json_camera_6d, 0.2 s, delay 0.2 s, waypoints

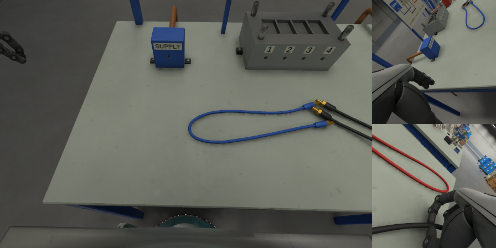R 687 161 381, 1 51 86, 100 3 -2, 0, tips 17 34 107, 25 51 109, 6 45 63. L -413 -118 368, 0 51 86, -78 54 -32, 96, tips 15 12 123, 21 -104 125, 4 -107 125. Base. Head 1 59. Camera 419, 0 -52 -86
{"right": {"position": [0.687, 0.161, 0.381], "rotation": [0.035, -0.857, 0.514, 0.999, 0.027, -0.023], "gripper": 0.000, "thumb": [0.017, 0.034, 0.107], "index": [0.025, 0.051, 0.109], "middle": [0.006, 0.045, 0.063]}, "left": {"position": [-0.413, -0.118, 0.368], "rotation": [0.630, 0.666, -0.398, -0.776, 0.541, -0.324], "gripper": 0.096, "thumb": [0.015, 0.012, 0.123], "index": [0.021, -0.104, 0.125], "middle": [0.004, -0.107, 0.125]}, "base": [0.000, 0.000, 0.000], "head": [0.020, 1.030]}

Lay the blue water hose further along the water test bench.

{"right": {"position": [0.686, 0.166, 0.387], "rotation": [0.035, -0.857, 0.514, 0.999, 0.027, -0.023], "gripper": 0.000, "thumb": [0.018, 0.039, 0.103], "index": [0.021, 0.045, 0.104], "middle": [0.006, 0.045, 0.063]}, "left": {"position": [-0.413, -0.118, 0.368], "rotation": [0.630, 0.665, -0.401, -0.776, 0.534, -0.336], "gripper": 0.096, "thumb": [0.015, 0.012, 0.123], "index": [0.021, -0.106, 0.124], "middle": [0.004, -0.107, 0.125]}, "base": [0.000, 0.000, 0.000], "head": [0.019, 1.029]}
